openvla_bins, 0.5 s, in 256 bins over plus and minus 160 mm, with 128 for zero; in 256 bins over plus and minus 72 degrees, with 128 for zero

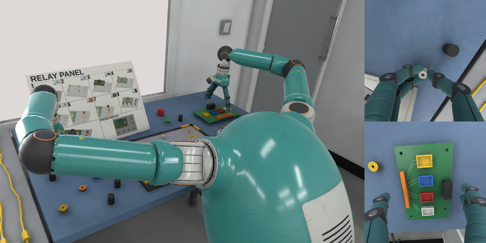R 172 -94 1405, -9 88 46, -57 -42 71, 126, tips 0 -76 146, 12 75 147, -12 74 147. L -426 133 970, -8 88 47, -57 34 -75, 4, tips 0 10 145, 12 -12 146, -12 -10 147. Base. Camera 623, 8 -89 -46

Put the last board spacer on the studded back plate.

128 128 128 128 128 128 255 128 128 128 128 128 128 128 128 128 187 89 147 129 123 126 0 128 128 128 128 128 128 128 128 128 128 128 128
